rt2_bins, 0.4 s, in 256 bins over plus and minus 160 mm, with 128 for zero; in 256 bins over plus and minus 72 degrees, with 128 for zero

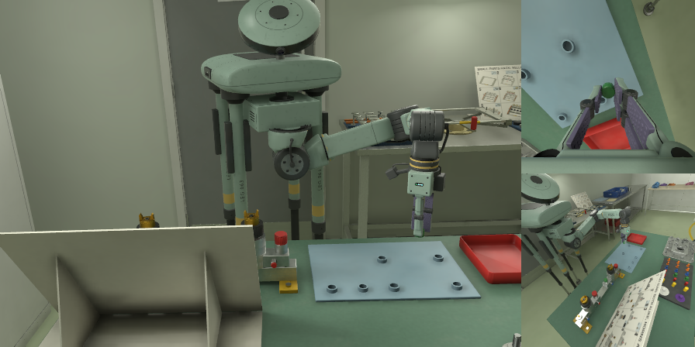R 663 173 928, 0 0 -100, -71 71 0, 20. Base. Camera 1548 -450 1425, -92 24 -32, 27 96 -5

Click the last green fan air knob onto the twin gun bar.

0 117 59 158 128 128 130 222 128 128 128
